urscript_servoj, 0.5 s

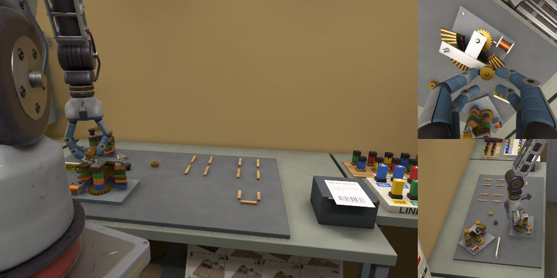R joints -35 35 117 0 28 -100, 633 279 116, -1 -1 -100, -72 70 0, 31, tips 18 -24 146, 18 23 147, -18 23 147, -18 -23 146. Torso joints 498. Base. Camera 84 -312 388, 87 38 -31, 40 -92 1
servoj([-0.6113, 0.6172, 2.0396, -0.0036, 0.4929, -1.7538])
rq_move(193)
set_thumb([0.018, -0.024, 0.146])
set_index([0.018, 0.023, 0.147])
set_middle([-0.018, 0.023, 0.147])
set_ring([-0.018, -0.023, 0.146])
set_torso([0.498])
set_base([0.000, 0.000, 0.0000])

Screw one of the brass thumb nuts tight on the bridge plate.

servoj([-0.6380, 0.5995, 2.0812, 0.0010, 0.4662, -2.8547])
rq_move(213)
set_thumb([0.018, -0.019, 0.146])
set_index([0.018, 0.019, 0.147])
set_middle([-0.018, 0.019, 0.147])
set_ring([-0.018, -0.020, 0.146])
set_base([0.000, 0.000, -0.0001])
